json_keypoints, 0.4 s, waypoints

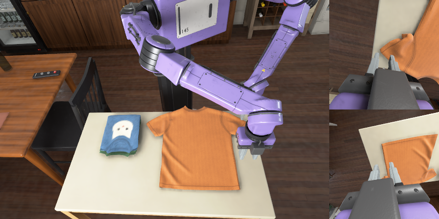R 651 -136 240, 0 0 -100, -50 -87 0, 30. L 432 88 53, 0 0 -100, -48 -88 0, 30. Base. Camera 861 -480 894, -61 23 -76, 45 89 -9
{"right": {"points": [650.3, -136.2, 360.5, 662.9, -114.8, 240.5, 638.3, -157.8, 240.5]}, "left": {"points": [431.8, 87.5, 172.6, 419.9, 65.9, 52.6, 443.6, 109.5, 52.7]}, "base": [0.0, 0.0, 0.000]}

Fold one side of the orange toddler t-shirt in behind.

{"right": {"points": [647.9, -146.2, 360.5, 660.8, -125.1, 240.5, 635.6, -167.7, 240.5]}, "left": {"points": [434.2, 73.6, 172.2, 421.7, 52.3, 52.1, 446.7, 95.2, 52.2]}, "base": [0.0, 0.0, 0.012]}
